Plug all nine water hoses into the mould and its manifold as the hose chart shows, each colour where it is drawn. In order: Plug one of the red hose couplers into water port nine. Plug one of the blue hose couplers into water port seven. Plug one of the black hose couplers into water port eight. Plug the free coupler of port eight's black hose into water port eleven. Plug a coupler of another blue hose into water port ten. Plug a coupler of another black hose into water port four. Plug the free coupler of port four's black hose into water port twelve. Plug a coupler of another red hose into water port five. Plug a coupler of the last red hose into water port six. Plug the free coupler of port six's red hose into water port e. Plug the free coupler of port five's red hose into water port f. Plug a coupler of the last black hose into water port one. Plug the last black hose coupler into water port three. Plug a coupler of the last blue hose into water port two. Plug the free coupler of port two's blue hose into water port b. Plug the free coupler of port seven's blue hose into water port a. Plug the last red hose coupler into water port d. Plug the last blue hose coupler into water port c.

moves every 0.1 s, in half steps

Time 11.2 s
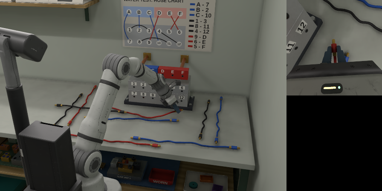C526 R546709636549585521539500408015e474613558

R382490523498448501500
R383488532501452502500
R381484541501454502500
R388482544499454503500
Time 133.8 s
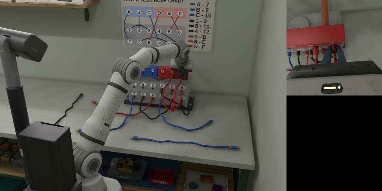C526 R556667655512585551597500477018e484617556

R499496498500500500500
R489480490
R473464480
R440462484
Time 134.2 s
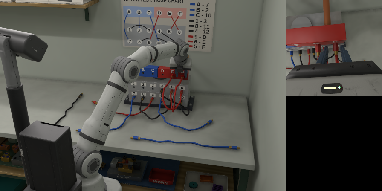C526 R553663653512585552597500477036e482614554

R410472496
R389492509
R383508518
R382518523
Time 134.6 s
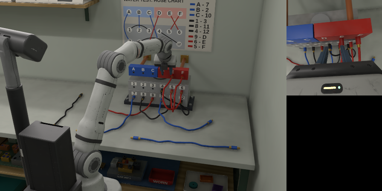C526 R534660654513585552597500477036e469606549

R383524525
R385528524
R385532524
R385534524
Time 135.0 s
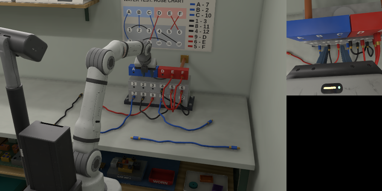C526 R505667660513585552597500477036e458603547

R386538526
R388538529
R390540533500498500500
R390542535
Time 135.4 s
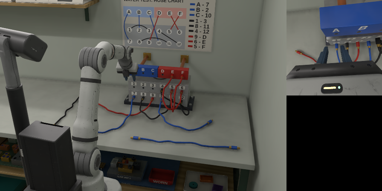C526 R481675667513585552597499477036e451603549

R392542539500496500500
R394542542
R394540546
R394540549499498503500
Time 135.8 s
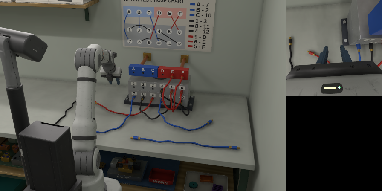C526 R457684677512585552598499479036e444606557

R397540550
R399540553500498500500
R397540554
R397538554
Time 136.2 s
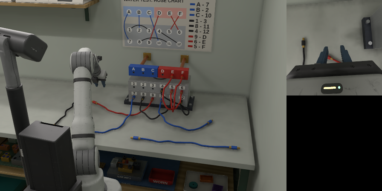C526 R435693689511585551598499480036e436614570

R400538555
R400542555
R403546555
R414548548
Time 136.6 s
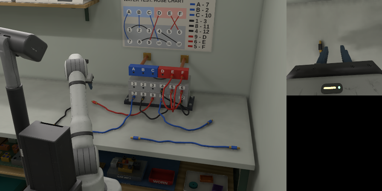C526 R416701699511585551598500480036e425627583

R431548537
R456542524
R479532511
R493516504
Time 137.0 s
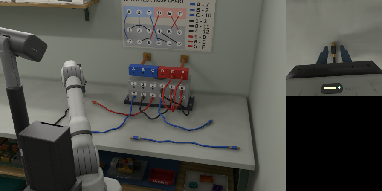C526 R403712707511585551598500480036e419637589

hold
hold
hold
hold
R502510499500500500497
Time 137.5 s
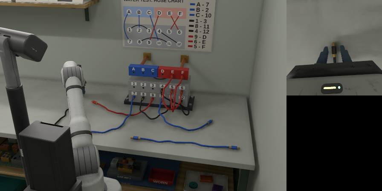C526 R402713707511585552598500480036e419637590

R499518498500502500496
R498522497
R498522497500502500500
R501518497
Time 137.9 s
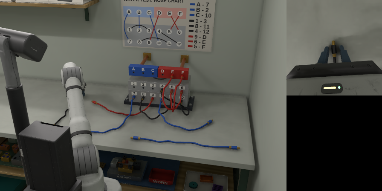C526 R402717706511585551598500479032e419639590

R499512498500502500500
hold
R499506498500500500497
hold
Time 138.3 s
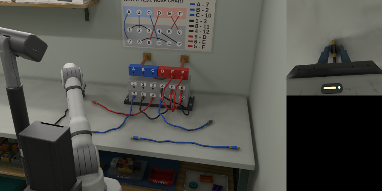C526 R402718706512585552598500478032e418639590

R500506500500500500468
hold
hold
hold
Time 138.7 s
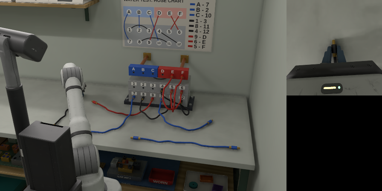C526 R402718706512584552598500478015e418639590

hold
hold
R507486496
R520468490
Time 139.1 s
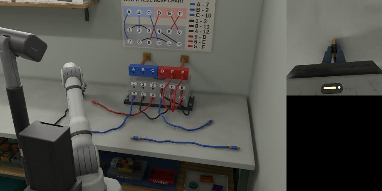C526 R403716706512585552598500478015e419638590

R548452479498498501500
R575452469
R591458461500498500500
R598464456500496500500
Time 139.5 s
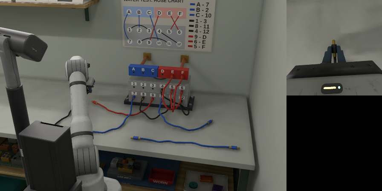C526 R417708700511585552598500479015e427627583

R600468455
R600468452499498498500
R596468450499498498500
R595466448500496500500
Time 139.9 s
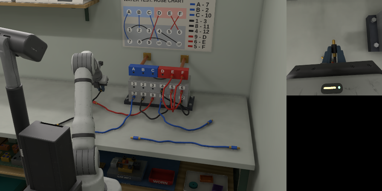C526 R441700688509585552598500482015e437616572

R596466446
R594466442
R591468439
R590472437499504498500
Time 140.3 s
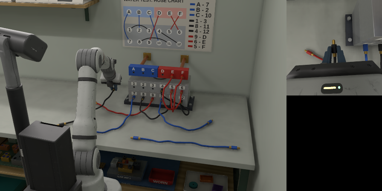C526 R461693675509585553599500483015e445607560

R591476434499506498500
R590480437500506500500
R587488451498506501500
R578496469497506499500
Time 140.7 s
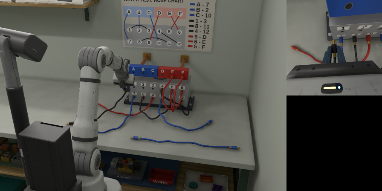C526 R480689662511585552598500478015e451603549

R553506494499504498500
R529510512
R510508512
R503502505
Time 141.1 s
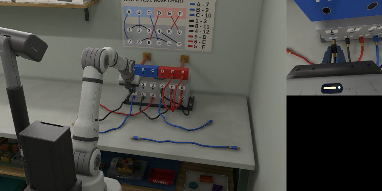C526 R486691664512585551597500477015e453604551

hold
hold
R500496512
R500490519
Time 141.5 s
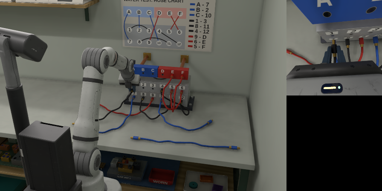C526 R486690665512585551597500477015e454604552

R501494521
R501498516
R501498513
R502498511
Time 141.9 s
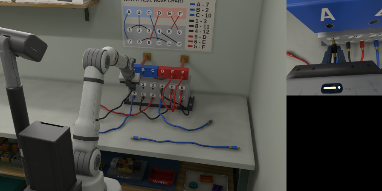C526 R487690668512585551597500477015e454606555

R504498514
R503496515
hold
R503498512
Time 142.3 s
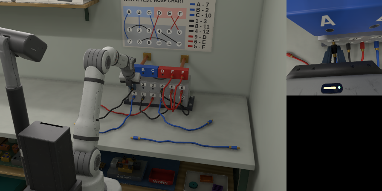C526 R487690669512586550597500477015e455606556

R502498511504500500500
hold
hold
R504496514
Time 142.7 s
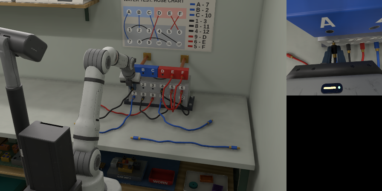C526 R487690670512585551597500477015e455607556

R505496523
R507496529
R507496533
R507498533
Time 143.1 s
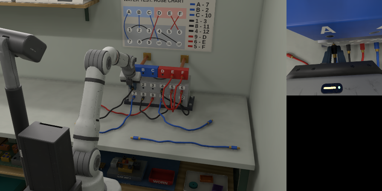C526 R487690671511587548597500477015e455608559

R508498535
hold
R507498526
R504498514
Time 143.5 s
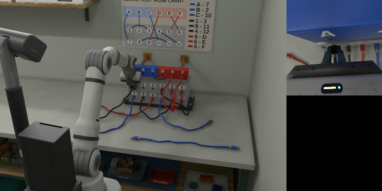C526 R487690672511587549597500477015e455608559

R500498504508500497507
R501498497
R498496494
R499496491
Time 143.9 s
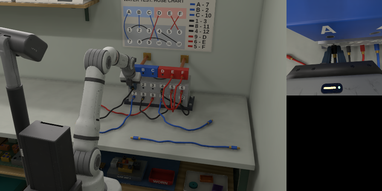C526 R487690672512585551597500477016e455607557

hold
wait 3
R498496494500500500520
R500496496
hold
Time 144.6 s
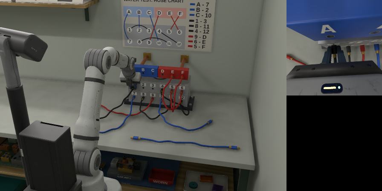C526 R487690672512585552597500477016e455607557

R498494494
R491478482500498500500
R480460465500490500500
R458452449500474500500
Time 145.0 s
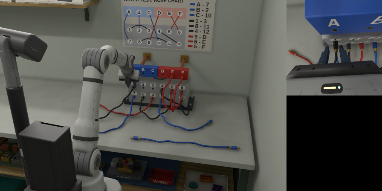C526 R485686668511585552598500480029e454605553

R440468448498458501500
R426490452498446501500
R420504454501440502500
R419516455501438502500
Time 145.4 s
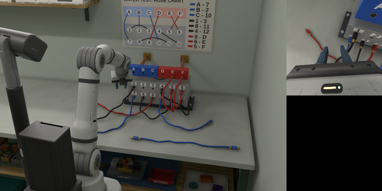C526 R468683657488585552597500522036e451600543

R419522452500438500500
R418528450500438500500
R420532449498436501500
R424536449498436501500
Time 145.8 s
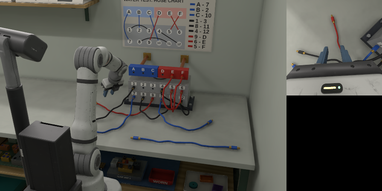C526 R451689646466585540577500564036e449599540

R428538447501438502500
R429538446501438502500
R430534447498436501500
R434532449498436501500
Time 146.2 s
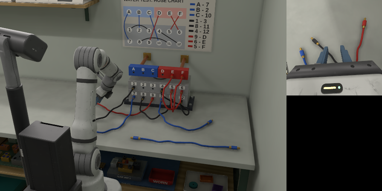C526 R435697635451585520539500592036e448600543

R437530450500438500500
R438528452500438500500
R442530454500440500500
R448536460500444500500
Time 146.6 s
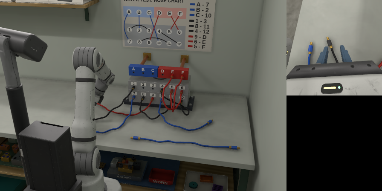C526 R422704625447585497494500600036e445602548

R456542464500452500500
R470542476498470501500
R485536488498486501500
R495520496
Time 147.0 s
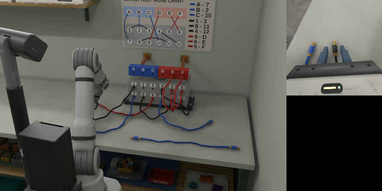C526 R416712621449585486475500597036e443605555

hold
hold
hold
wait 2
R501508502500498500497
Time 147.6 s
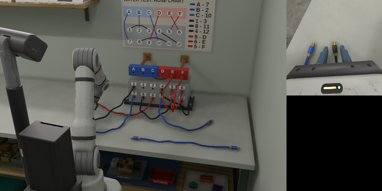C526 R416713621449585486474500597036e443605555

R501518502500496500496
R499524503500496500500
R498522501500496500500
R498516501
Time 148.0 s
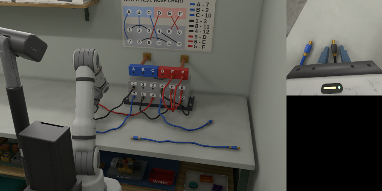C526 R416717621449585485472500596032e443607559

R500510500500498500500
hold
R499502498500500500497
R499502498500500500468
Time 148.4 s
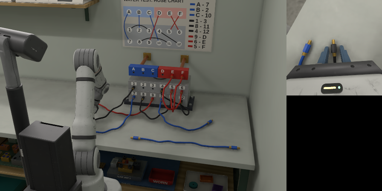C526 R416718621449585484471500596032e443607559

hold
hold
hold
hold
hold
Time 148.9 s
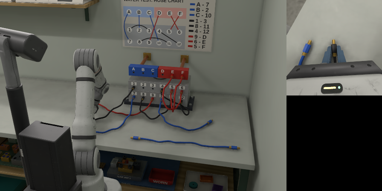C526 R416718621449585485471500596015e443607559

hold
hold
R508482502500506500500
R519460507500514500500
R540446515500528500500
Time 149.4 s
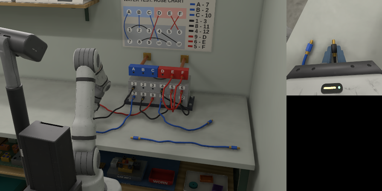C526 R419712622448585488478500598015e444606556

R559444522499542498500
R572448527500552500500
R578454529500556500500
R580460529500556500500
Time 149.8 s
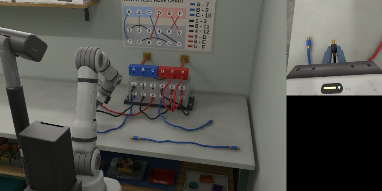C526 R435702628447585509517500599015e448601547

R579462530500554500500
R580460529499554498500
R582460531499556498500
R584462531502556499500
